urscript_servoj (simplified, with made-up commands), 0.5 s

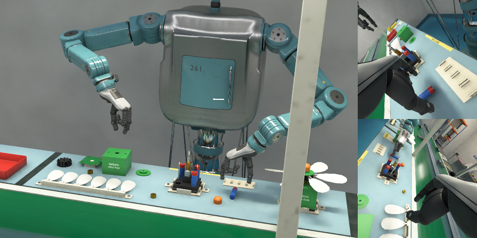R joints 56 71 -64 119 86 -51 -21, 406 -238 203, 0 0 -100, 47 88 0, 16, tips 15 25 124, 15 68 126, 6 44 74. L joints 31 47 -53 105 78 -59 -55, 355 161 58, 0 0 -100, 1 100 0, 52, tips 15 -1 125, 15 -93 125, 7 -44 74. Torso joints 349. Base. Camera 2046 339 810, -93 -21 -31, -24 97 5
right: servoj([0.9789, 1.2334, -1.1209, 2.0711, 1.5063, -0.8815, -0.3739])
right: rq_move(213)
right: set_thumb([0.015, 0.025, 0.124])
right: set_index([0.015, 0.068, 0.126])
right: set_middle([0.006, 0.044, 0.074])
left: servoj([0.5336, 0.8230, -0.9251, 1.8244, 1.3551, -1.0323, -0.9543])
left: rq_move(117)
left: set_thumb([0.015, -0.001, 0.125])
left: set_index([0.015, -0.093, 0.125])
left: set_middle([0.007, -0.044, 0.074])
set_torso([0.349])
set_base([0.000, 0.000, 0.0000])

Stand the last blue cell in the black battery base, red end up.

right: rq_move(215)
right: set_middle([0.006, 0.043, 0.074])
left: servoj([0.5276, 0.8137, -0.9296, 1.8031, 1.3542, -1.0233, -0.9737])
left: rq_move(172)
left: set_thumb([0.015, -0.015, 0.125])
left: set_index([0.015, -0.075, 0.125])
left: set_middle([0.007, -0.043, 0.074])
